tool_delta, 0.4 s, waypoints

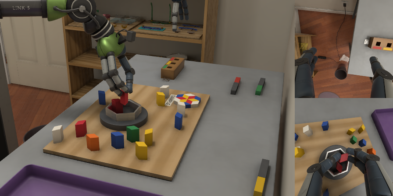R -57 377 848, 32 82 -46, -52 -26 -82, 13, tips 0 -16 145, 12 14 146, -12 14 147. L 130 344 1429, 10 99 4, -34 7 -94, 126, tips 0 75 145, 12 -74 147, -12 -74 147. Camera 491, 0 43 90, 100 0 0

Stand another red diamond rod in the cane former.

R485494521500500500497t500501499i500500500m500497499 L500500500500500500500
